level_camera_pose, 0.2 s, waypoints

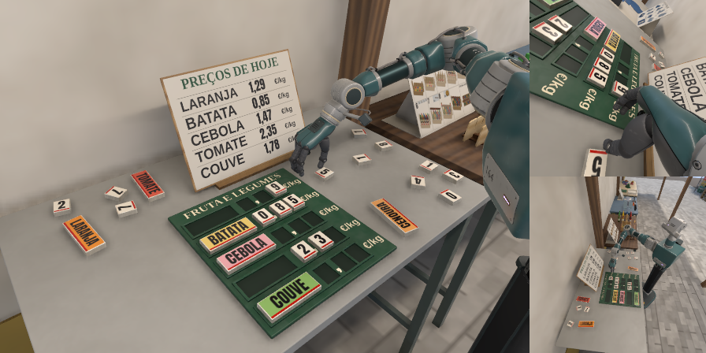R 144 597 897, -1 100 0, -88 -1 -48, 54, tips 15 12 125, 24 81 126, 6 81 125, -10 40 66, -22 39 60. Base. Camera 1536, 2 58 82, 100 -3 0
R536649474499600500412499452054t500500500i500500500m500500500r500500500l500500500 B500500500

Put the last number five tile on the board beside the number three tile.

R544651481499600500423500436054i500501500r500500499
